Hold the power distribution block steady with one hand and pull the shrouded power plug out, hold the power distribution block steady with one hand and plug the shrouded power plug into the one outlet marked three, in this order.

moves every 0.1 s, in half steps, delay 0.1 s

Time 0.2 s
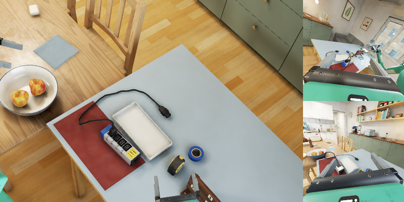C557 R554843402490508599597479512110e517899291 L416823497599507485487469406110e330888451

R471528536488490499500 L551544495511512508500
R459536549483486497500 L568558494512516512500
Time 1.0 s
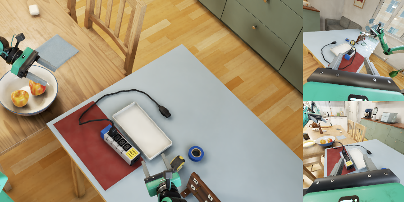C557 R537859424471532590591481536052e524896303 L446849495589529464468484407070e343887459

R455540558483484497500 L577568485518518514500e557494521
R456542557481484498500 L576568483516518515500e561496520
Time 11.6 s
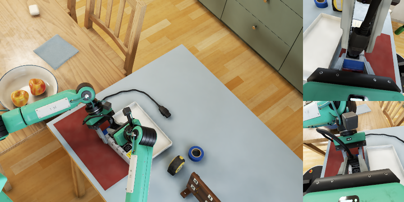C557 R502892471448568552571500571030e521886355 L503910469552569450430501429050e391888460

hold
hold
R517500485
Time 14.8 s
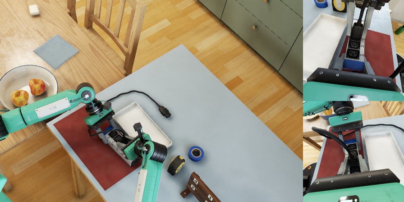C557 R512901460448567552571500571040e524889344 L503910469552569450430501429050e391888460

R498486501
R500482500
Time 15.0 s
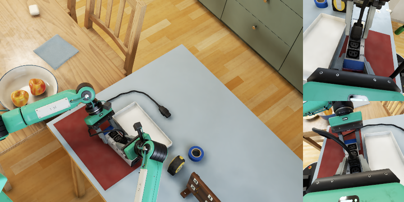C557 R512900461448568552571500571038e524889344 L503910469552569450430501429050e391888460

R500482500
hold
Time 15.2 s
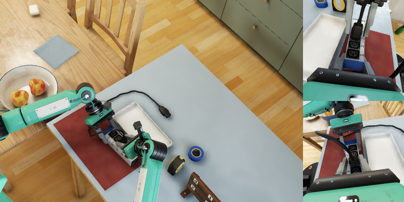C557 R512898460448568552571500571038e525888345 L503910469552569450430501429050e391888460

R501496502
R501500502500500500462
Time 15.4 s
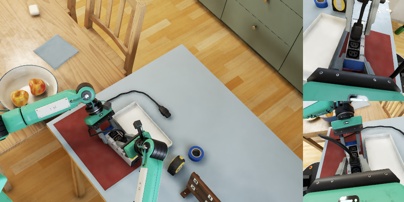C557 R512897460448568552571500571038e525888345 L503910469552569450430501429050e391888460

hold
hold
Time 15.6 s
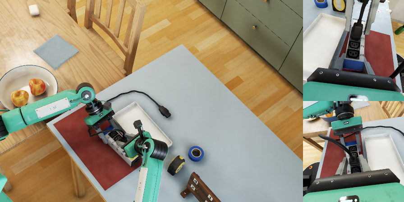C557 R512897461448568552571500571037e525888345 L503910469552569450430501429050e391888460

hold
hold
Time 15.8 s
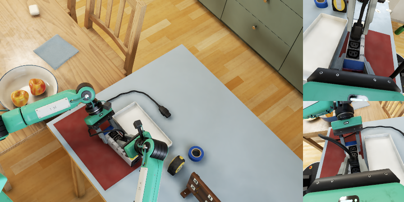C557 R512897461448568552571500571029e525888345 L503910469552569450430501429050e391888460

R500510500
R500518500
R500528500
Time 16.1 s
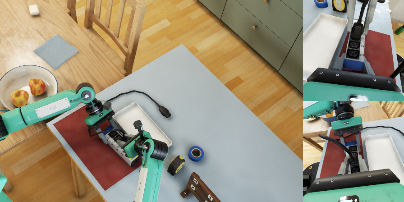C557 R512897460448567553571499571029e525888345 L503910469552569450430501429050e391888460

R500538500
R500544500
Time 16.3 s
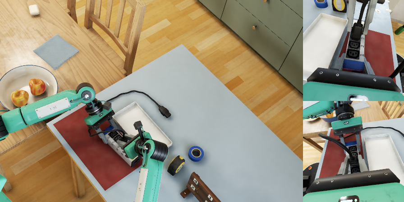C557 R512897461447566553570499571029e525888344 L503910469552569450430501429050e391888460

R500544500
R500538500
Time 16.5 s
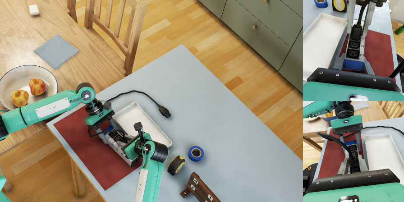C557 R512899461447566553570499571030e525889344 L503910469552569450430501429050e391888460

R500534500
R500524500e493506503
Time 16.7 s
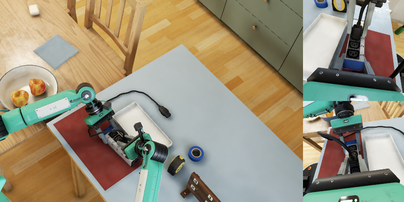C557 R512899461447566554570499571029e525889344 L503910469552569450430501429050e391888460

R500512500
R498502501
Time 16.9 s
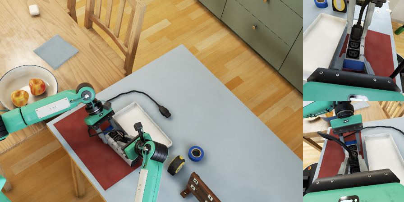C557 R512899461447566553570499571029e524889344 L503910469552569450430501429050e391888460

R498492501
R498490501
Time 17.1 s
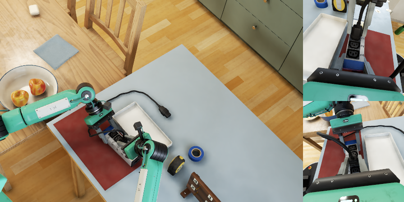C557 R512899461448567552571499571029e524889344 L503910469552569450430501429050e391888460

hold
hold
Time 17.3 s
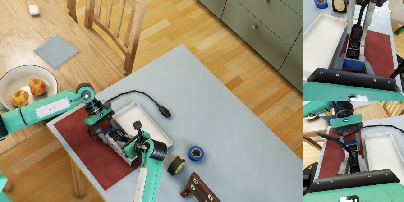C557 R512899461448568552571500571029e525889345 L503910469552568449430501429050e390888460

R499492498
R499492498501500502521
R501496497
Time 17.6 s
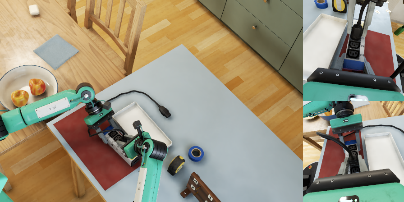C557 R512898461449568552571500571029e525888345 L503910469552568449430500429050e390888459

R502500499 L497526499
L497512499
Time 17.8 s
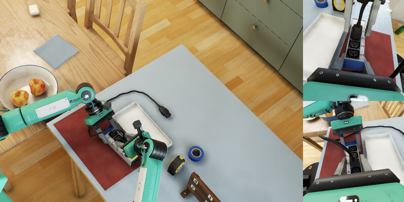C557 R512897460448568552571499571050e525888345 L503910469552569450430501429050e391888460

R502502499 L497502499501500502520
R510492488 L497498499
